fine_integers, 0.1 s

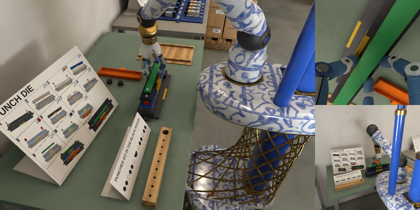R 427 -5 940, -7 -5 -100, 100 -1 -7, 39, tips 0 -26 149, 23 15 147, -23 16 147. Base. Camera 233 854 1530, 15 -73 -66, -98 -20 0
42733,-474,94028,-22188,-21986,1273,3852,0,-2585,14880,2311,1541,14679,-2341,1564,14715,0,0,0

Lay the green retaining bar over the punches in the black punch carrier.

42954,-522,96306,-22185,-21981,1269,6196,0,-3885,14680,3711,2141,14579,-3641,2164,14615,-2,23,-1
